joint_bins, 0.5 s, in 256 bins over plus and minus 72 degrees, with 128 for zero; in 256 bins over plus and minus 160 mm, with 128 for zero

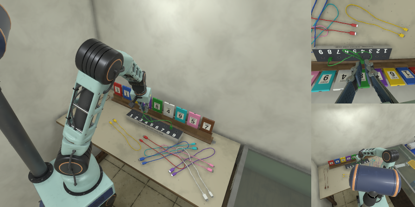R joints 40 19 59 123 155 -28 7, 483 131 187, 31 17 -94, -49 87 0, 11. Torso joints 346. Base. Camera -59 -457 865, 57 53 -62, 70 -72 3

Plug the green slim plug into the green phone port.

86 111 90 145 98 149 202 0 128 128 128 128
